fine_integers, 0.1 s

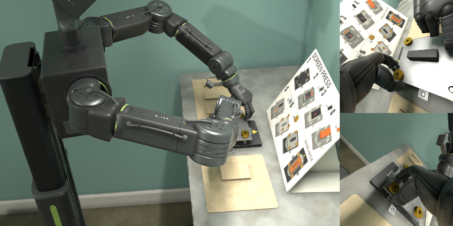R 456 -3 55, 0 -2 -100, 3 100 -2, 41, tips 12 13 104, 20 67 105, 5 67 105, -8 34 53, -18 33 48. L 572 91 55, -1 3 -100, -62 78 3, 41, tips 13 -13 105, 20 -66 105, 5 -65 105, -8 -33 54, -18 -33 48. Base. Camera 144 -1103 992, 12 80 -59, 98 -19 -7
45562,-288,5493,445,31363,-309,4119,1194,1290,10424,1955,6652,10529,516,6687,10513,-798,3379,5348,-1798,3298,4809,57181,9147,5502,-10343,29614,442,4053,1306,-1284,10464,2038,-6649,10522,518,-6546,10523,-819,-3337,5436,-1802,-3299,4831,0,0,0

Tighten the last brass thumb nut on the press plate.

45523,-103,5629,-7191,30586,-16,4112,1285,1309,10425,2013,6568,10539,522,6690,10527,-798,3382,5453,-1745,3272,4928,57114,8929,5488,-17161,26287,185,4095,1301,-1230,10463,1986,-6753,10539,466,-6548,10535,-823,-3341,5460,-1798,-3311,4903,12,-1,0
